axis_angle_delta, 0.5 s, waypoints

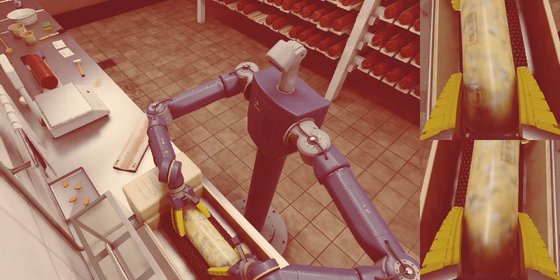R 516 208 97, -11 56 -82, 97 23 3, 95. L 472 391 98, 21 -55 -80, -97 -22 -10, 97. Camera 663 657 1102, -29 -60 -74, -90 43 0

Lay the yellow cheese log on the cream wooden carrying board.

right position: 0.0 0.0 -0.2; gripper: 8.4
left position: 0.1 0.1 -0.1; rotation: -0.09 -0.68 0.73 0.8; gripper: 8.5
